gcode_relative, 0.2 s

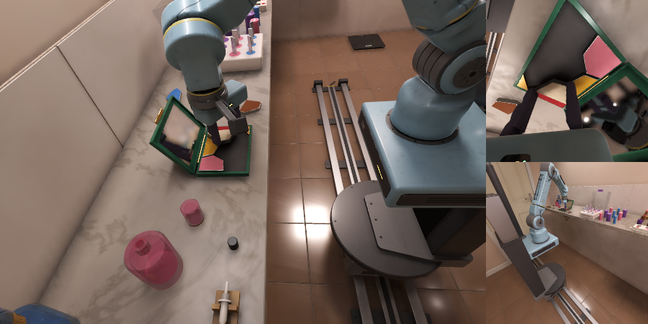R 551 191 923, 0 1 -100, 62 79 1, 48. Base. Camera 432 563 1261, 14 -66 -74, -99 -8 -12

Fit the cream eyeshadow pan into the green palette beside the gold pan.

G91 G1 X1.3 Y-0.4 Z-2.5 A0.0 B0.0 C0.0 S43.0
